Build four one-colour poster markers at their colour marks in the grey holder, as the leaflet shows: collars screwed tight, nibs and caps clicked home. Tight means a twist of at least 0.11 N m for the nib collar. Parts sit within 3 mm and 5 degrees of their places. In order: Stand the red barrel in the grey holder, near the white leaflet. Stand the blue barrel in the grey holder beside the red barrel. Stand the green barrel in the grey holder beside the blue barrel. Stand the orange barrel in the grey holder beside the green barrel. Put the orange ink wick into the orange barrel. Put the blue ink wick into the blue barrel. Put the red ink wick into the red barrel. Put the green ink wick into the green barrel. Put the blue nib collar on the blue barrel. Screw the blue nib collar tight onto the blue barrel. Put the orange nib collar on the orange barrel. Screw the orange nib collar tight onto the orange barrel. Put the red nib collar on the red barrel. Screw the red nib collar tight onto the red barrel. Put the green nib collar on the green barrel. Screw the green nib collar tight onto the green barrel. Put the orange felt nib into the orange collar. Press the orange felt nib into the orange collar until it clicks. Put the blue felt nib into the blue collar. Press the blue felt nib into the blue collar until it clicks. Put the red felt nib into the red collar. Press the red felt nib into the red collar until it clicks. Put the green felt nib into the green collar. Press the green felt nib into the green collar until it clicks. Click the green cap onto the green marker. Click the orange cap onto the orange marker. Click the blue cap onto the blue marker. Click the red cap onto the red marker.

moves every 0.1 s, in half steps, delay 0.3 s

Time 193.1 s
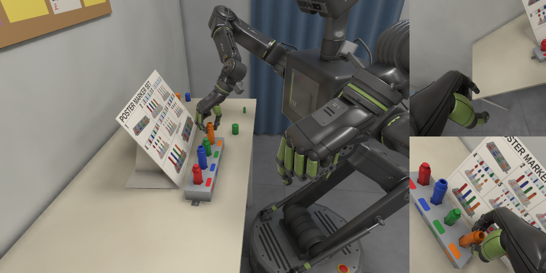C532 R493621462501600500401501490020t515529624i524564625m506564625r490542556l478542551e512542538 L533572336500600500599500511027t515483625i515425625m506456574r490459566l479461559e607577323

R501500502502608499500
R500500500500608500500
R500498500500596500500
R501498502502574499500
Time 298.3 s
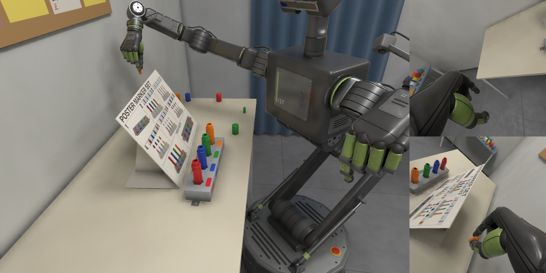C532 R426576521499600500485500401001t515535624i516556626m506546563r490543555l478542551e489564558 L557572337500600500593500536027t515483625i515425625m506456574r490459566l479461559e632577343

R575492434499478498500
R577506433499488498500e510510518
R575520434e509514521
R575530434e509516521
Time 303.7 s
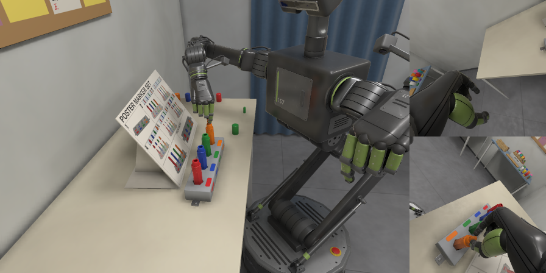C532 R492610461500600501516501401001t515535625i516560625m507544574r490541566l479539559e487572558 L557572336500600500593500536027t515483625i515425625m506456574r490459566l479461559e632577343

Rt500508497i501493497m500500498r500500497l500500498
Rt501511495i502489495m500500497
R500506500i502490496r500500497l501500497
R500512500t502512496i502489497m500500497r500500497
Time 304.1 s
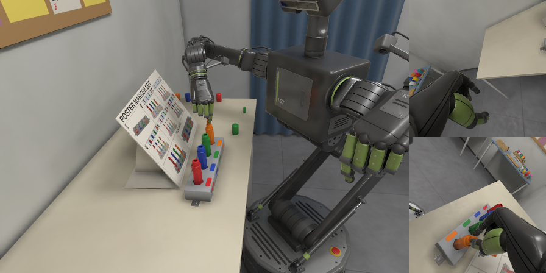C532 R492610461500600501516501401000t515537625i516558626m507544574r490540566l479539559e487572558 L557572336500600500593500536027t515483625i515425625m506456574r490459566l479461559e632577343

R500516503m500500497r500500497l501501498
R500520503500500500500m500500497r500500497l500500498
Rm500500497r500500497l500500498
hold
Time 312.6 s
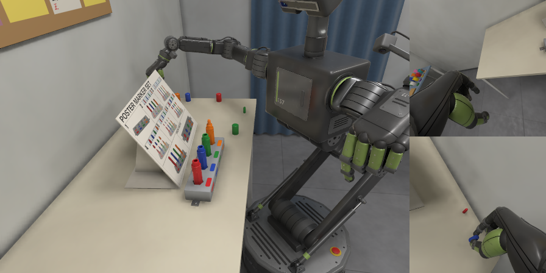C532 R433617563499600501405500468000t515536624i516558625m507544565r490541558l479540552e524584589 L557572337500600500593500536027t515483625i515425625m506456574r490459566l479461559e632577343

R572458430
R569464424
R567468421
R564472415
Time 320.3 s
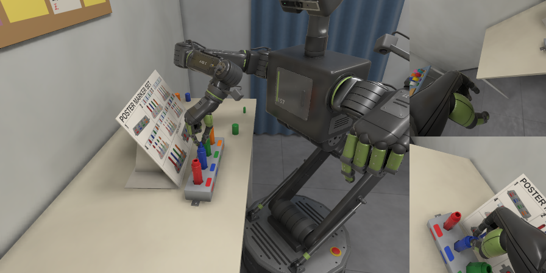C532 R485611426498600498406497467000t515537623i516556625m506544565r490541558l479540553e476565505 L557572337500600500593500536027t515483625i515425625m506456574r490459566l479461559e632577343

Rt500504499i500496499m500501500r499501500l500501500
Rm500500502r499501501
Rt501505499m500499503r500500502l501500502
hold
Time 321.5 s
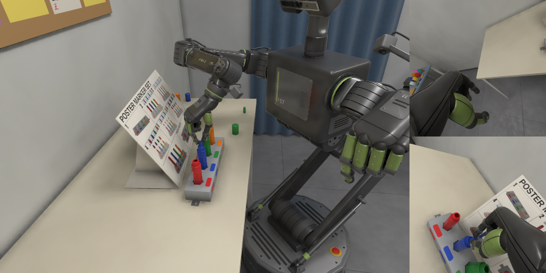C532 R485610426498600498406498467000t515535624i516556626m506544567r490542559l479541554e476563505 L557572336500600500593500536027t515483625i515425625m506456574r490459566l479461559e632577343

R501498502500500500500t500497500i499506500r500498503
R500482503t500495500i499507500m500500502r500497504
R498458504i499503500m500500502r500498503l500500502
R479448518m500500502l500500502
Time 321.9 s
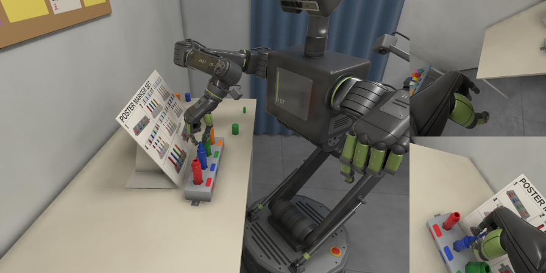C532 R485610426498600498405498468009t515530624i516562626m506544567r490542560l479540554e476563504 L557572336500600500593500536027t515483625i515425625m506456574r490459566l479461559e632577343

R448454538m500500502r500500502
R434458558m500500502l500500502e499490577
R437454571m500500502r500500502
R445450577501500502500m500500502r500501501
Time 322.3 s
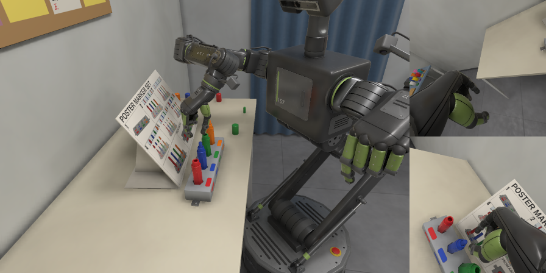C532 R481602429498600498405498468014t515527624i515567626m507544569r490539563l478540557e477561507 L557572336500600501593500536027t515483625i515425625m506456574r490459566l479461559e632577343

R450450581m500500502r500501501l500500501
R454452583m500500502l501499501
R454452585m500500502
R454454585e523502574
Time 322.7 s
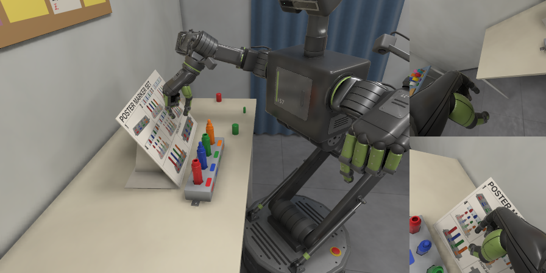C532 R467591446498600499406498467014t515527624i515567626m507544572r490540565l478540559e478559529 L557572336500600500593500536027t515483625i515425625m506456574r490459566l479461559e632577343

R455454587m500500501e528498571
R458458587
R457460588
R455462590
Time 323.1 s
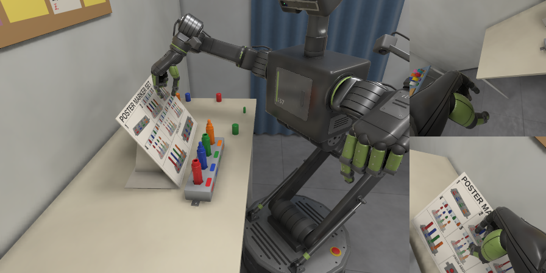C532 R457581465498600498406498467014t515527624i515567626m507544573r491540566l479539559e483560546 L557572336500600501593500536027t515483625i515425625m506456574r490459566l479461559e632577343

R457464588
R457468588
R455470592501504502500
R455476592500508500500
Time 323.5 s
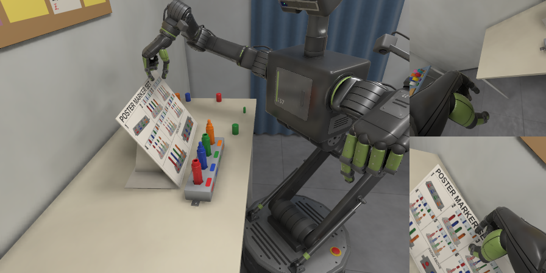C532 R449574482498600498406498467014t515527624i515567626m507543574r491540566l479539559e488562555 L557572337500600500593500536027t515483625i515425625m506456574r490459566l479461559e632577343

R455480592500512500500e522504529
R452488592502514499500e521500525
R450494594502514499500
R451506591503514500500
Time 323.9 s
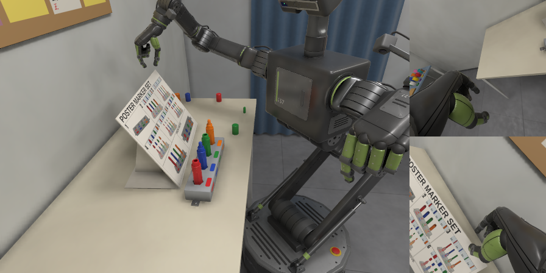C532 R440568503498600498404498471014t515527624i515567626m507543574r491540566l479539559e492565563 L557572337500600500593500536027t515483625i515425625m506456574r490459566l479461559e632577343

R448516588503514500500
R447530583500514500500
R449544576500514500500
R451558567500514500500
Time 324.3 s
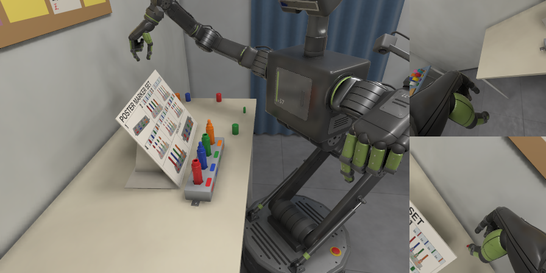C532 R428569526499600500402499482014t515527624i515567626m507543574r491540566l479539559e497567569 L557572337500600500593500536027t515483625i515425625m506456574r490459566l479461559e632577343

R454570557502514499500
R458580546503514500500
R460588533501514502500
R464594522500510500500
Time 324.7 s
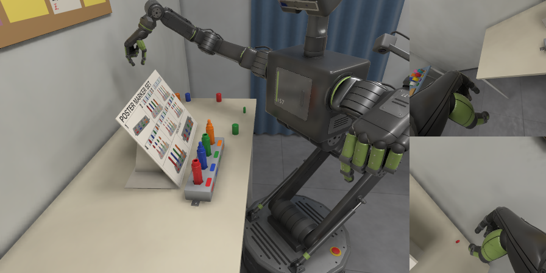C532 R419579540500600499400500492014t515527624i515567626m507543574r491540566l479539559e498571571 L557572337500600500593500536027t515483625i515425625m506456574r490459566l479461559e632577343

R469598516500506500500
R474598506500504500500e504516505
R476600499e501512502
R478598495
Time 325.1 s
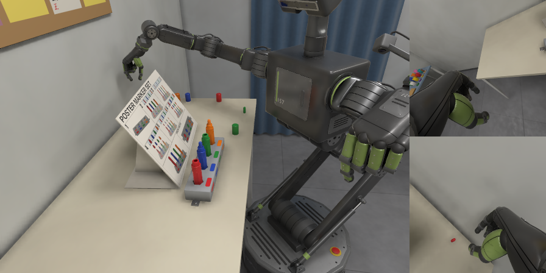C532 R410602547501600501400501501014t515527624i515567626m507543574r491540566l479539559e500578574 L557572337500600500593500536027t515483625i515425625m506456574r490459566l479461559e632577343

R481592493498500501500
R488566495
R495526497
R500502497
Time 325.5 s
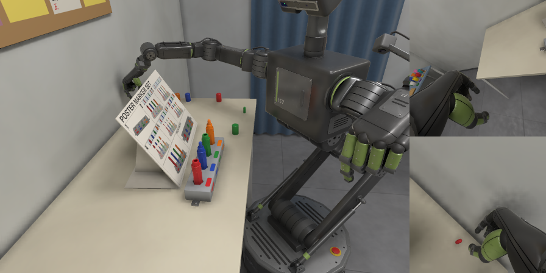C532 R405622547501600501400501502014t515527624i515567626m507543574r491540566l479539559e500580574 L557572337500600500593500536027t515483625i515425625m506456574r490459566l479461559e632577343

hold
hold
hold
hold
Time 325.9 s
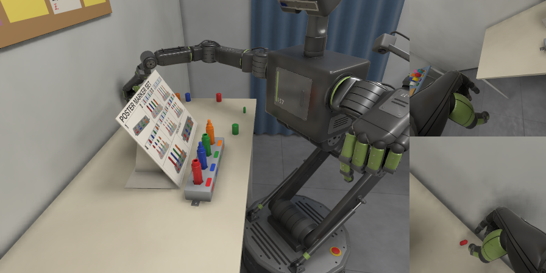C532 R404628547500600500400500502014t515527624i515567626m507543574r491540566l479539559e499581573 L557572337500600500593500536027t515483625i515425625m506456574r490459566l479461559e632577343

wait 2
R502516499
R500534500t501505500i501494500
R501544502
R500542500i500493500
R500536500t500504500i500494500
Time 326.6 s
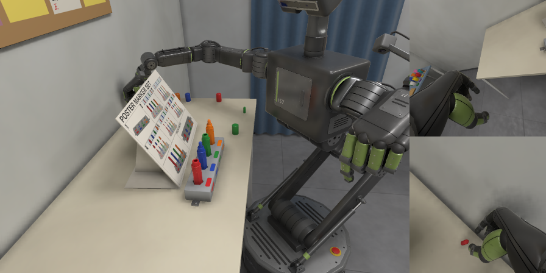C532 R404631547500600501400500502013t515527624i515566626m507543574r491540566l479539559e499582573 L557572337500600500593500536027t515483625i515425625m506456574r490459566l479461559e632577343

R500526500t500503500i501494500
R502514499t500503500i501493499
Rt500499500i501496499
Rt500505499i500494498
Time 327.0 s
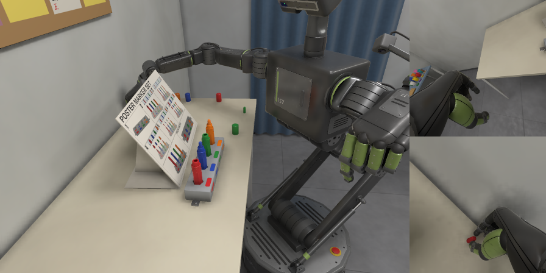C532 R404639547500600501400500502004t515532624i516559626m507544574r491540566l479539559e499584573 L557572337500600500593500536027t515483625i515425625m506456574r490459566l479461559e632577343

Rt501510497i501491497m500500497r500500497l500500498
Rt501512497
R500496500t501512497i502490497m500500497l501500497
R501480502i502489496m500500497r500500497l501501497
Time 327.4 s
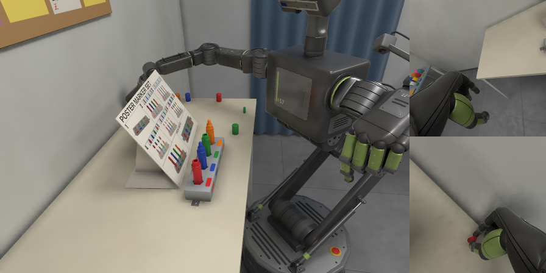C532 R404640547500600501400500502002t515532624i516555626m507544574r491540565l479539559e499584573 L557572337500600500593500536027t515483625i515425625m506456574r490459566l479461559e632577343

R502458499t501510497i502488496m500500497
R505428488501500502500m500500497r499500497l500500498
R510404478m500500497r499500497l500500498
R517392473t501511497m500500497l500500498
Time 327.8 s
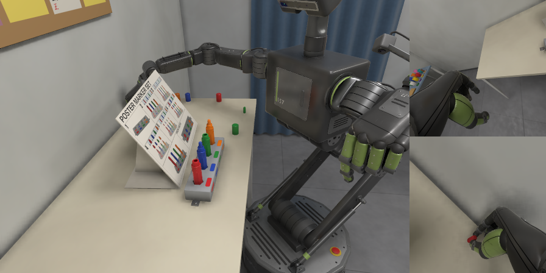C532 R404637547500600501400500502000t515535624i516556626m507544570r491540562l480539556e499584573 L557572337500600500593500536027t515483625i515425625m506456574r490459566l479461559e632577343

R523392471m500500497r500501498l500501498e499474496
R527394470502498499500e494472492
R531398469502492499500t502511496m500501498r500501498l500501498e494476492
R536400468500482500500e494478492
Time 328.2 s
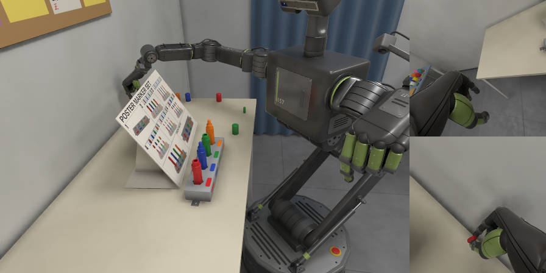C532 R407617542500600501400500502000t515534624i516555626m507544566r490540559l479540553e499581573 L557572337500600500593500536027t515483625i515425625m506456574r490459566l479461559e632577343

R540402467500474500500e498476494
R545406463502472499500m500500499r500502499l500501499
R549408459502470499500
R553412458499470498500
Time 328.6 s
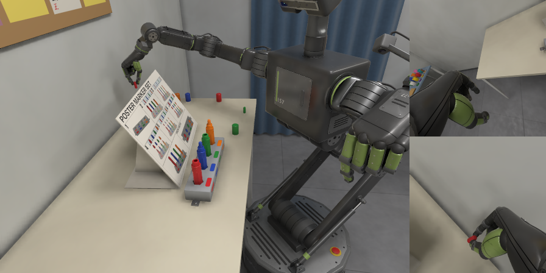C532 R414595535499600501400500492001t516534624i516555626m507545564r490541557l478541551e498575572 L557572337500600500593500536027t515483625i515425625m506456574r490459566l479461559e632577343

R558416454499470498500
R562424453502470499500
R564428449500470500500
R570434444499470498500
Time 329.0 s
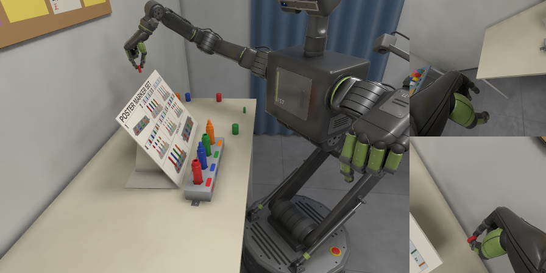C532 R424575525499600501405500470001t516534624i516555626m507545563r490543556l478542551e497570570 L557572337500600500593500536027t515483625i515425625m506456574r490459566l479461559e632577343

R573444441500470497500
R572452437502470499500e495470481
R574460433499470498500
R576472429499470498500
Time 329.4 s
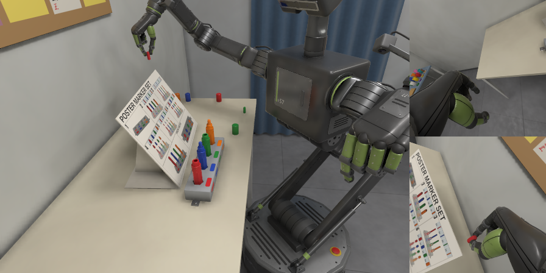C532 R439560513499600501414500449001t516534624i516555626m507545563r490543556l478542551e495564566 L557572337500600500593500536027t515483625i515425625m506456574r490459566l479461559e632577343

R574482423499472498500
R570492418499478498500
R567504415499486498500
R563516413e487478466
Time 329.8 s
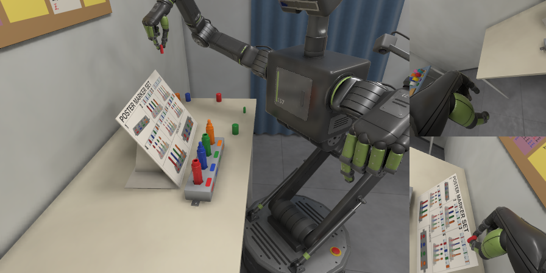C532 R455552497499600500428500431001t516534624i516555626m507545563r490543556l478542551e493559562 L557572337500600500593500536027t515483625i515425625m506456574r490459566l479461559e632577343

R558524413500498500500e488478463
R552532412e484482456
R545542410e480486451
R537548410
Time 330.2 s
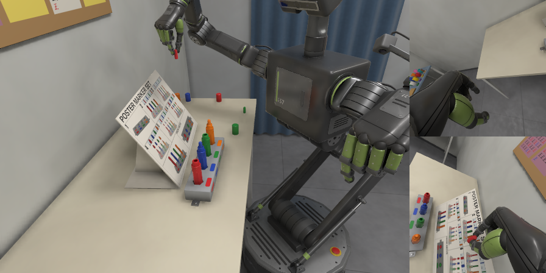C532 R469554478500600500434500425001t516534624i516555626m507545563r490543556l478542551e490554555 L557572337500600500593500536027t515483625i515425625m506456574r490459566l479461559e632577343

R531552412
R525558414
R520560415
R515566415499500498500
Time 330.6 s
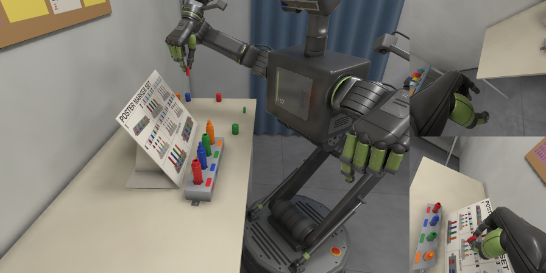C532 R478563457499600501434500425001t516534624i516555626m507545563r490543556l478542551e486551544 L557572336500600500593500536027t515483625i515425625m506456574r490459566l479461559e632577343

R510568416e485508435
R506568420
R501568421
R497570422497500500500
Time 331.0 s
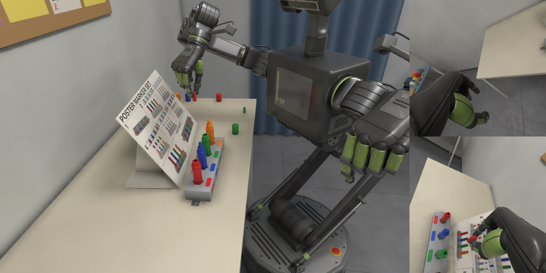C532 R482578438500600501434501425001t516534624i516555626m507545563r490543556l478542551e481552529 L557572336500600500593500536027t515483625i515425625m506456574r490459566l479461559e632577343

R496572423
R491570427
R490562435
R492538462
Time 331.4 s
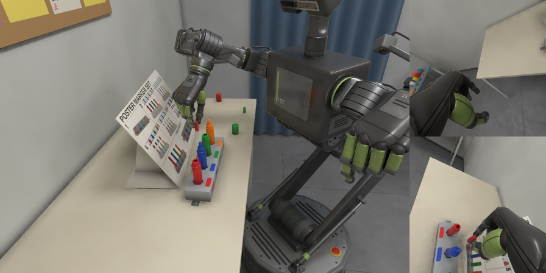C532 R482594420501600501434501425001t516534624i516555626m507545563r490543556l478542551e478556513 L557572336500600500593500536027t515483625i515425625m506456574r490459566l479461559e632577343

hold
hold
hold
hold
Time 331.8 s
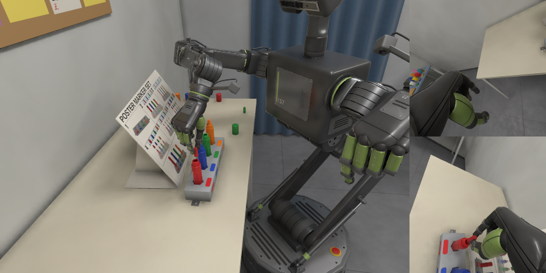C532 R480605408500600501434501425001t516534624i516555626m507545563r490543556l478542551e477562501 L557572336500600501593500536027t515483625i515425625m506456574r490459566l479461559e632577343

hold
hold
hold
hold
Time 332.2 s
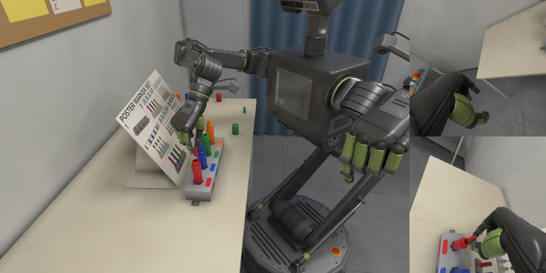C532 R480605408500600501434501425001t516534624i516555626m507545563r490543556l478542551e477562501 L557572336500600500593500536027t515483625i515425625m506456574r490459566l479461559e632577343

R497506505494500499500
R494514508490500498500
R496518508489500496500e494512521
R499516506e496508514
R500512503497500500500
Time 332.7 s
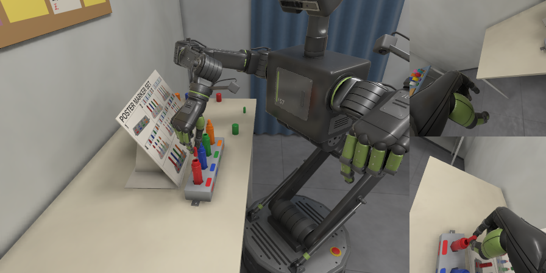C532 R480605408500600499434499425001t516534624i516555626m507545563r490543556l478542551e477563502 L557572336500600501593500536027t515483625i515425625m506456574r490459566l479461559e632577343

R501512502
R501516502
R500516503t501508498i502491497
R500510503t500503499i500497499
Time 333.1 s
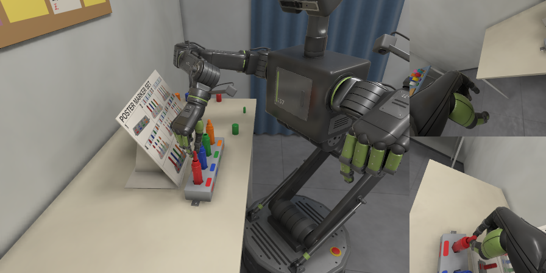C532 R480609409502600494434496425001t516534624i516555626m507545563r490543556l478542551e476565505 L557572336500600500593500536027t515483625i515425625m506456574r490459566l479461559e632577343

Rt500499500i500501500
Rt500497500i499503500
Rt500496500i499505500
hold
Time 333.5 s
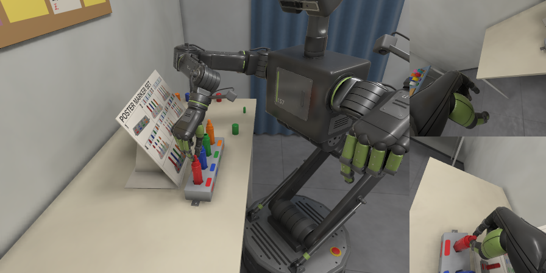C532 R480612409502600494434496425002t516534624i516556626m507545563r490543556l478542551e475567505 L557572336500600500593500536027t515483625i515425625m506456574r490459566l479461559e632577343

Ri499506500m500500502r500499502l500499501
Rt500501500i500503499m500498504r500497503
R501496502m500499507r500498506l501498505
R504488502m500500504r500499504l501499504
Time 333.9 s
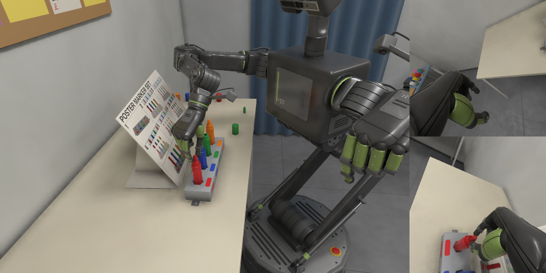C532 R480612409502600494434497425007t515530624i515560626m507545563r490543556l478542551e475567505 L557572336500600500593500536027t515483625i515425625m506456574r490459566l479461559e632577343

R507482502m499500503r500500503l501498504
Rm499500502r500500502l500499505
Rr500500502
R500498503m500500502r500500502
